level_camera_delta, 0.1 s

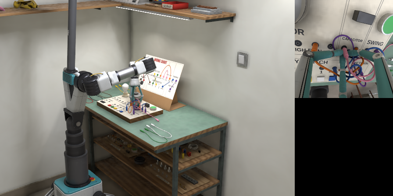R -90 1058 2758, 3 95 -30, 34 -29 -90, 4, tips 0 -8 197, 7 11 198, -4 -2 198. Base. Camera 1935, 0 34 94, 100 0 0

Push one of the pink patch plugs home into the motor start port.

R501501500501500500501t500509497i486486494m516495494 B500500500
